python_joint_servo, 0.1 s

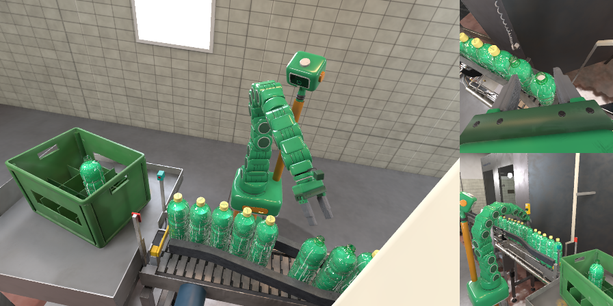R joints -15 -3 6 27 15 9 145, 598 195 372, 67 47 -58, 58 -81 0, 60. Camera 1137 -85 975, -80 -6 -60, -15 98 10
arm.servo_j([-0.265, -0.045, 0.113, 0.479, 0.264, 0.161, 2.534])
arm.gripper.move(0.060)

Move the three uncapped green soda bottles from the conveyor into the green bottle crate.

arm.servo_j([-0.269, -0.041, 0.117, 0.482, 0.263, 0.153, 2.526])
